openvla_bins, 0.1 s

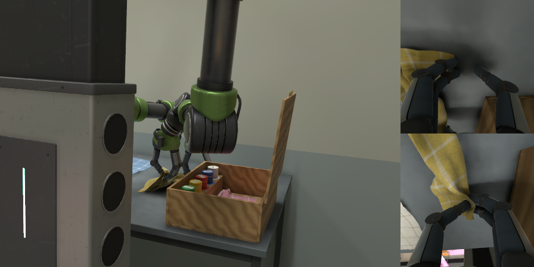R -113 135 1162, -5 98 18, 93 11 -35, 0, tips 0 -2 140, 12 9 145, -12 10 145. L -12 150 1304, 1 99 15, 93 5 -36, 27, tips 0 21 145, 12 -27 147, -12 -20 146. Base. Camera 1200, 5 -98 -18

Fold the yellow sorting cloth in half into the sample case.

128 128 128 128 128 128 0 128 128 128 128 128 128 128 128 128 127 125 127 128 126 131 79 128 135 128 128 120 129 128 121 128 128 128 128
